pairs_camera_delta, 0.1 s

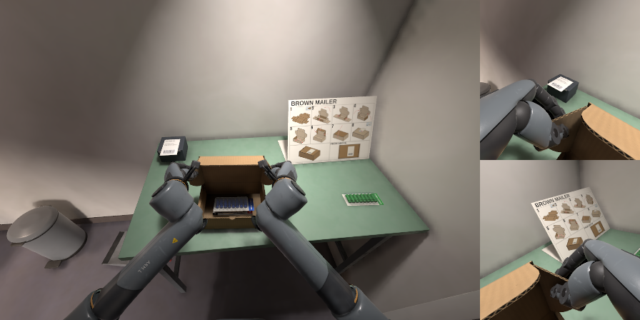R 103 40 636, -42 7 91, 80 -44 40, 0, tips 17 38 123, 24 52 125, 6 52 124, -13 51 121. L -160 43 630, 39 6 92, 83 41 -38, 0, tips 17 -39 123, 24 -52 124, 6 -53 124, -13 -52 121. Base. Head -1 45. Camera 652, 0 -71 -70

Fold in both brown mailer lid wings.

R: position x=-6 y=+4 z=+4 rotation rx=-0.5 ry=+4.6 rz=+4.9 grip=+1 thumb thumb_x=+5 thumb_y=+28 thumb_z=-13 index index_x=-1 index_y=-17 index_z=-8 middle middle_x=+0 middle_y=-8 middle_z=-4 ring ring_x=+0 ring_y=-6 ring_z=-2 | L: position x=+6 y=+3 z=+5 rotation rx=-0.5 ry=-4.4 rz=-5.1 grip=+1 thumb thumb_x=+4 thumb_y=-26 thumb_z=-12 index index_x=-1 index_y=+14 index_z=-7 middle middle_x=+0 middle_y=+7 middle_z=-4 ring ring_x=+0 ring_y=+5 ring_z=-2 | base forward=+0 left=+0 turn_left=+0.0
